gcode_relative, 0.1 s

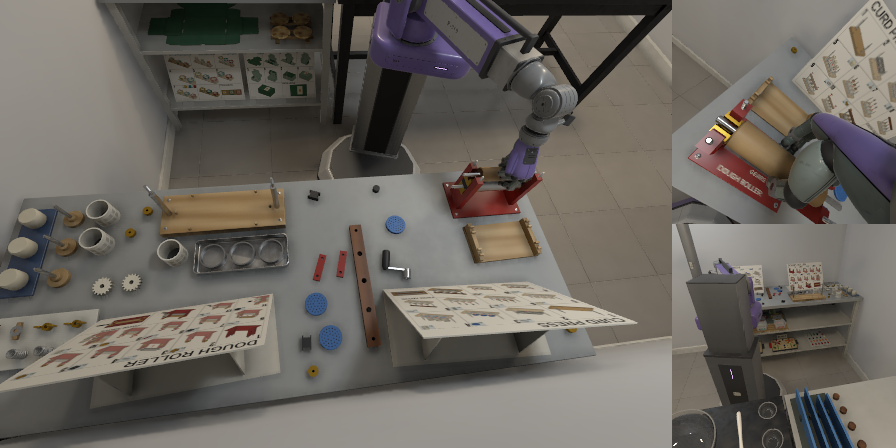R 524 302 1000, -32 -14 -94, 92 22 -34, 34, tips 15 21 122, 24 70 123, 6 70 123, -8 28 64, -17 31 56. Base. Camera 1108 -139 1705, -44 0 -90, -15 99 7

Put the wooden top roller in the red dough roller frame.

G91 G1 X0.2 Y0.1 Z-1.8 A0.0 B0.0 C0.0 S19.2
